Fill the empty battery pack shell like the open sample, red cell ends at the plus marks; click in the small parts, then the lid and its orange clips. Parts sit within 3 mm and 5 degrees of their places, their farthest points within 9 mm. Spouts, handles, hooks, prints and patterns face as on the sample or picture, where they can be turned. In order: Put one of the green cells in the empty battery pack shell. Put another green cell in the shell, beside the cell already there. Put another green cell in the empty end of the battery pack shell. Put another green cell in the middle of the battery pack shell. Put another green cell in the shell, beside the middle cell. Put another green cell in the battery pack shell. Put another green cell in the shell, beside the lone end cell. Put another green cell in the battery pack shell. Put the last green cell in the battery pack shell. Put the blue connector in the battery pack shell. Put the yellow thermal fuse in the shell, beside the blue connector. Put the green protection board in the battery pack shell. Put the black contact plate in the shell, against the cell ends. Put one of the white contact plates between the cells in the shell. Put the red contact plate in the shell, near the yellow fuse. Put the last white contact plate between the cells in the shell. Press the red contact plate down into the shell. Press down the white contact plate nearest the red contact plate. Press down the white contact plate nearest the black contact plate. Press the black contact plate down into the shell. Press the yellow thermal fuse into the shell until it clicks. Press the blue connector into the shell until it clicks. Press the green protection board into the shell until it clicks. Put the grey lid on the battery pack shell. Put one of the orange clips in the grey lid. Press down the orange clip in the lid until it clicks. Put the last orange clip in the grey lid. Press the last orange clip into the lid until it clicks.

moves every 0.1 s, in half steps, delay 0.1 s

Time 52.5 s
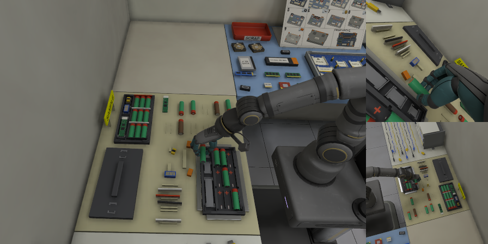C549 R526675365500600500400500501014t513526604i520553605m506552606e623599371

R565512424499498498500
R541522451
R520530477
R508534491
R501532497
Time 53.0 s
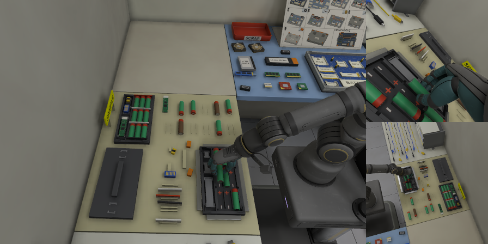C549 R536678352500600500400500501014t513526604i520553605m506552606e634599366

R500530500
R498520501
R498512501
hold
hold
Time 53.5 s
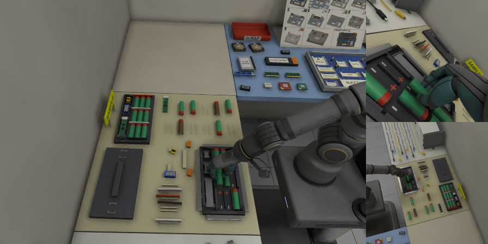C549 R537683352500600500400500500013t513527604i520553606m506552606e631599366

hold
hold
hold
hold
Rt500511497i500494498m499493497
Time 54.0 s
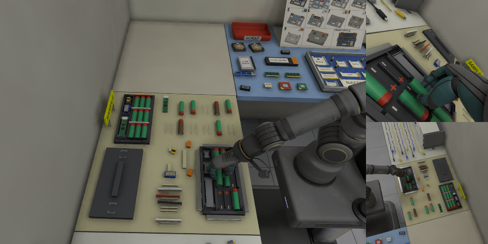C549 R537683352500600500400500500013t513527604i520553606m506552606e631599366

hold
hold
R501500502500496500500
R503502503
R503502503500496500500
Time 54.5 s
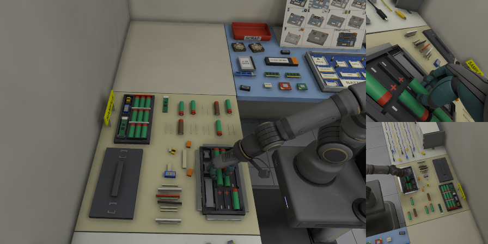C549 R537683352500600500400500499013t513526604i520552605m505552606e631599366

hold
hold
hold
hold
hold
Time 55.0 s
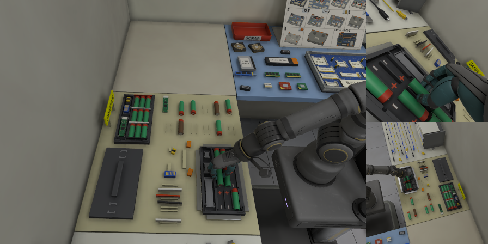C549 R537683352500600500400500498013t512526604i520552605m505552606e631599366

hold
hold
Rt500510497
Rt500505499i499498499m500497499
Rt500499500i500501500m500501500
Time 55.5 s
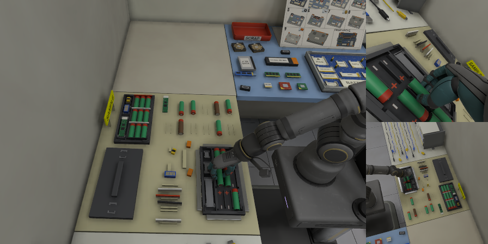C549 R537683352500600500400500498013t512526604i520552605m505552606e631599366

hold
Rt500498500i500501500m500501500
Rt500497500i500502500m500502500
Rt500496500i500503500m500503500
Rt500494500i500504500m500504499
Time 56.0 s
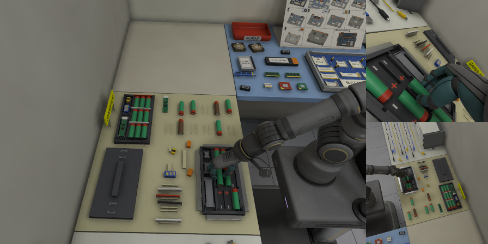C549 R537683352500600500400500498018t512525604i520555605m505555606e631599366

Rt500494500i500502500
Rt500494500m500501500
Rt500494501
R500490500t500493501
R500474500
